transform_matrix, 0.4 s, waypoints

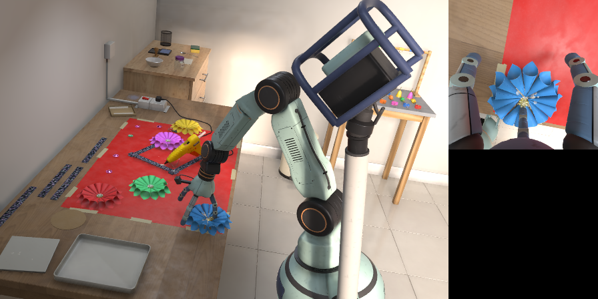R 366 -183 790, 20 5 -98, -24 -97 -10, 142, tips 0 -82 147, 71 41 146, -73 42 146. Base. Camera 222 1124 1722, 4 -89 -45, -99 -11 13
matrix: 0.951 -0.238 0.197 0.366 -0.252 -0.966 0.049 -0.183 0.179 -0.096 -0.979 0.790; gripper: 0.142; thumb: 0.000 -0.082 0.147; index: 0.071 0.041 0.146; middle: -0.073 0.042 0.146
base: 0.000 0.000 0.000

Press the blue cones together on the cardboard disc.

matrix: 0.949 -0.237 0.207 0.370 -0.253 -0.966 0.051 -0.183 0.188 -0.101 -0.977 0.788; middle: -0.070 0.040 0.147
